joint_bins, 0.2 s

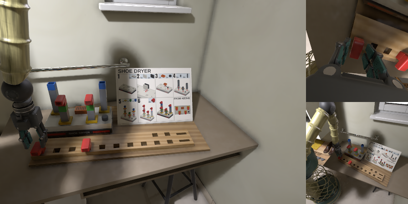R joints 130 -13 27 130 -92 -12 90, 462 25 97, 1 0 -100, 49 -87 0, 44. Torso joints 712. Camera 72 -561 633, 83 24 -51, 32 -95 6

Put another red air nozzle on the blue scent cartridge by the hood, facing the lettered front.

116 137 132 126 109 113 141 101 128
